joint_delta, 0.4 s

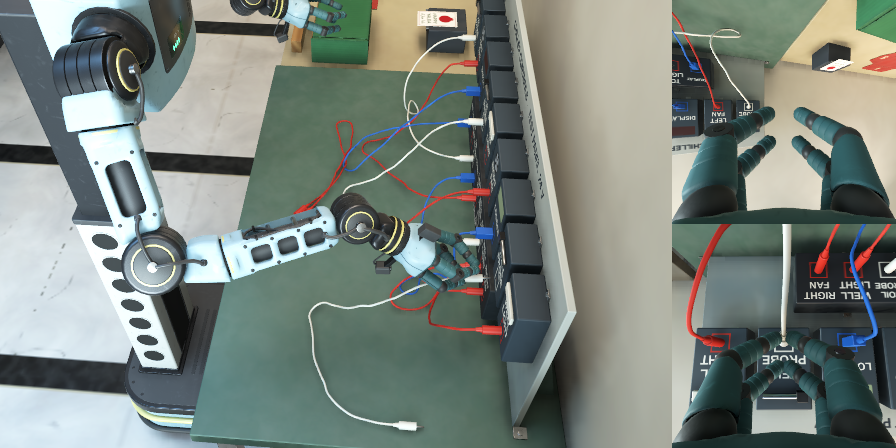R joints 14 38 -22 97 12 -43 -56, 627 -299 218, 85 -1 -53, 1 100 0, 2, tips 18 -9 130, 19 9 131, -19 6 130, -19 -7 130. L joints 7 99 -76 136 -45 -71 46, 356 422 228, 87 31 -38, -34 94 1, 18, tips 18 18 131, 19 -17 131, -19 -17 131, -19 17 131. Torso joints 901. Base. Camera 465 -967 1112, -5 64 -76, 100 8 0

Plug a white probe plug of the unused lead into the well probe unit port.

R550503480474561454471498t500502499i500496499m500497499r500503499 L500500500500500500500501t500500500i500499500m500500500r500500500 B500500500
